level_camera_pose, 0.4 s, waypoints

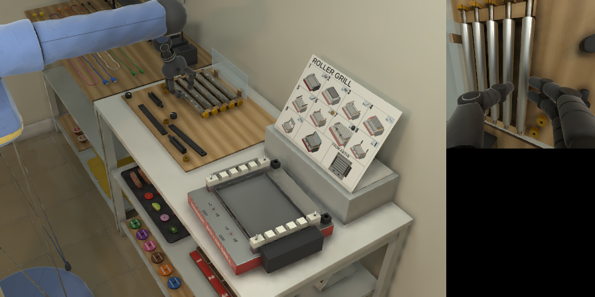R -165 1216 1904, 29 94 18, -80 34 -50, 26, tips 0 -25 176, 15 24 178, -15 24 178. Base. Camera 2160, 0 63 78, 100 0 0
R459804726529594518420534450026t500500500i500500500m500500500 B500500500

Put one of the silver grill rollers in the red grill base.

R459811726529594519420534450026t500501500i500499500 B500500501
